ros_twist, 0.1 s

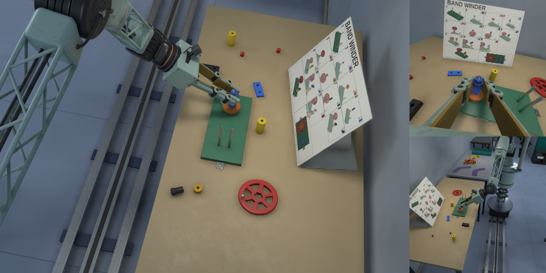R 893 542 89, 74 -34 -58, -41 -91 1, 28. Base. Camera 336 -405 1331, 27 53 -80, 93 -37 7

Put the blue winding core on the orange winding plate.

twist: {linear: {x: 0.000, y: 0.000, z: 0.000}, angular: {x: 0.00, y: 0.00, z: 0.00}}
gripper: {position: 0.000}
cmd_vel: {linear: {x: 0.000, y: 0.000}, angular: {z: 0.00}}
